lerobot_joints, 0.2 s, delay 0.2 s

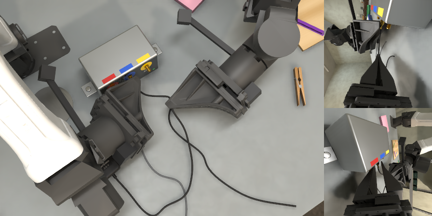R joints 3 17 131 53 27 -17, 232 -145 45, -21 88 -42, 1 43 90, 17. L joints 43 29 135 -54 54 75, 296 -104 46, 16 -95 -27, 2 27 -96, 0. Camera 459 -214 647, -26 14 -96, 54 84 -2
{"right_j1.pos": 3.0, "right_j2.pos": 17.1, "right_j3.pos": 131.0, "right_j4.pos": 53.3, "right_j5.pos": 26.9, "right_j6.pos": -17.4, "right_grip.pos": 23, "left_j1.pos": 43.1, "left_j2.pos": 28.9, "left_j3.pos": 134.5, "left_j4.pos": -54.3, "left_j5.pos": 54.4, "left_j6.pos": 75.0, "left_grip.pos": 0}

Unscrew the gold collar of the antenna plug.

{"right_j1.pos": 7.9, "right_j2.pos": 8.8, "right_j3.pos": 130.7, "right_j4.pos": 50.5, "right_j5.pos": 39.6, "right_j6.pos": -1.8, "right_grip.pos": 23, "left_j1.pos": 43.1, "left_j2.pos": 28.9, "left_j3.pos": 134.5, "left_j4.pos": -54.3, "left_j5.pos": 54.4, "left_j6.pos": 75.0, "left_grip.pos": 0}
